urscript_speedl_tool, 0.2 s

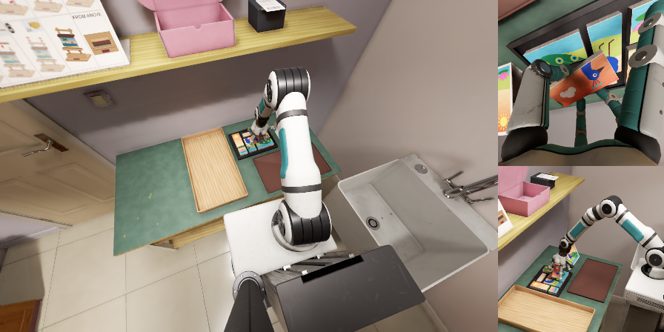R 62 845 721, -3 97 25, -60 -22 77, 56, tips 0 -35 147, 110 -36 132, 21 29 147, -22 30 147, -109 -36 133. Base. Camera 938, 0 87 50, 100 0 0

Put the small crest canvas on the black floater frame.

speedl(in_tool([0.011, 0.177, 0.094, 0.30, 0.17, 0.54]), a=5)
rq_move(189)
set_thumb([0.000, 0.000, 0.000])
set_index([0.000, 0.000, 0.000])
set_middle([0.000, 0.000, 0.000])
set_ring([0.000, 0.000, 0.000])
set_little([0.000, 0.000, 0.000])
set_base([0.000, 0.000, 0.00])
